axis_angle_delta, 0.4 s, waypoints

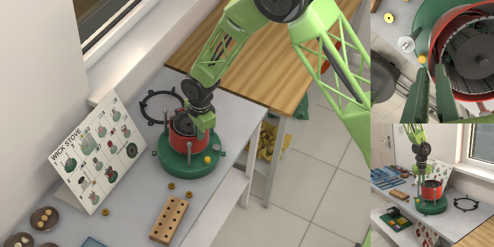R 752 -62 152, -1 0 -100, 87 -49 -1, 11. Base. Camera 246 886 1445, 33 -57 -75, -86 -51 0

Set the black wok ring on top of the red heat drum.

position: 1.2 -1.3 2.0; rotation: -0.36 -0.75 -0.56 0.7; gripper: 2.5
base: 0.0 0.1 0.0
